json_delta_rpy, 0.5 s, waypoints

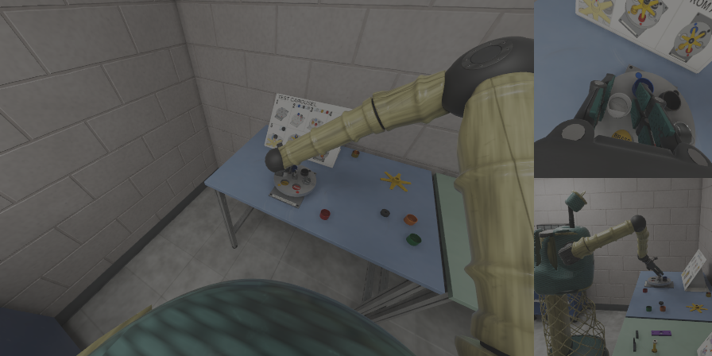R 761 166 883, 69 2 -73, 3 -100 -1, 37. Camera 126 27 1466, 66 24 -71, 34 -94 0

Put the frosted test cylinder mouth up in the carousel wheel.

{"arm": {"position": {"x": -2.9, "y": -0.3, "z": -3.2}, "rotation": {"roll": -0.1, "pitch": -3.0, "yaw": 0.1}, "grip": 0.23}}
